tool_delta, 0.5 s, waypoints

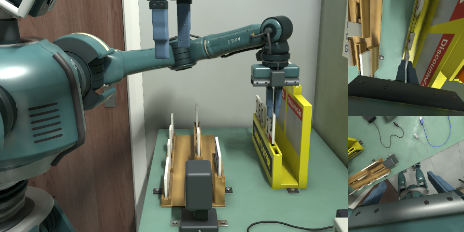R -3 97 698, 0 100 0, -29 0 -96, 110. L 244 321 1040, 0 100 0, 100 0 -3, 5. Base. Camera 495, -1 30 95, 100 3 0

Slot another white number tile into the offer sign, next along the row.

R500500500 L500501521500501500495
